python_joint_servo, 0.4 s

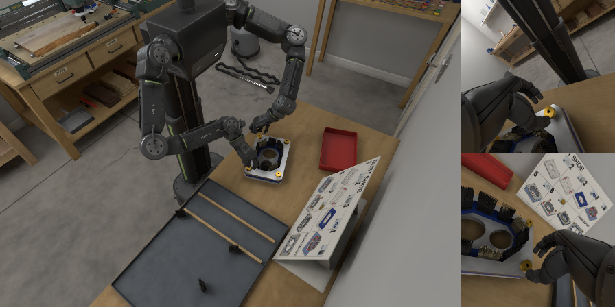R joints 30 45 -69 119 7 -78 78, 427 -147 932, 0 0 -100, 99 -11 0, 33, tips 13 16 104, 20 62 105, 5 62 105, -8 33 55, -18 33 50. L joints 72 23 -110 88 114 -63 -99, 363 34 931, -1 0 -100, 87 48 -1, 33, tips 13 -17 104, 20 -62 105, 5 -62 105, -8 -34 56, -18 -33 50. Torso joints 886. Base. Camera 823 -736 1873, -41 48 -78, 80 59 -5
right.servo_j([0.515, 0.785, -1.205, 2.074, 0.117, -1.356, 1.367])
right.gripper.move(0.033)
right.move_thumb(0.013, 0.016, 0.104)
right.move_index(0.020, 0.062, 0.105)
right.move_middle(0.005, 0.062, 0.105)
right.move_ring(-0.008, 0.033, 0.055)
right.move_little(-0.018, 0.033, 0.050)
left.servo_j([1.255, 0.406, -1.912, 1.534, 1.995, -1.100, -1.723])
left.gripper.move(0.033)
left.move_thumb(0.013, -0.017, 0.104)
left.move_index(0.020, -0.062, 0.105)
left.move_middle(0.005, -0.062, 0.105)
left.move_ring(-0.008, -0.034, 0.056)
left.move_little(-0.018, -0.033, 0.050)
torso.move(0.886)
base.move(0.000, 0.000, 0.000)

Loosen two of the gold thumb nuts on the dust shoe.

right.servo_j([0.485, 0.764, -1.221, 2.007, 0.071, -1.299, 1.383])
right.move_thumb(0.013, 0.016, 0.105)
right.move_index(0.020, 0.063, 0.105)
right.move_little(-0.018, 0.033, 0.049)
left.servo_j([1.204, 0.386, -1.919, 1.477, 1.967, -1.076, -1.760])
left.gripper.move(0.034)
left.move_thumb(0.013, -0.016, 0.105)
left.move_little(-0.018, -0.033, 0.051)
